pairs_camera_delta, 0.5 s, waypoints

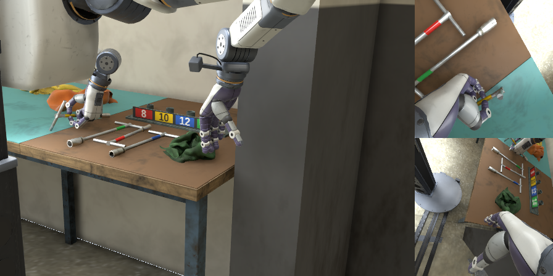R 33 15 1108, 22 97 -1, -57 14 81, 96, tips 15 -12 123, 21 106 124, 4 106 125, -13 107 122, -28 104 102. L -429 -63 1543, -83 34 43, -32 -94 12, 0, tips 19 -35 106, 20 -53 108, 6 -45 62, -10 -43 56, -22 -42 51. Camera 439, 3 -96 -29

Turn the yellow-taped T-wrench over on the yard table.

R: position x=+0 y=-1 z=+0 thumb thumb_x=+0 thumb_y=+0 thumb_z=+0 ring ring_x=+0 ring_y=+0 ring_z=+0 | L: position x=+18 y=+13 z=-6 rotation rx=-5.8 ry=-3.2 rz=-21.3 thumb thumb_x=+0 thumb_y=-9 thumb_z=-3 index index_x=+2 index_y=+11 index_z=-9 middle middle_x=+0 middle_y=+0 middle_z=+0 ring ring_x=+0 ring_y=+0 ring_z=+0 little little_x=+0 little_y=+0 little_z=+0
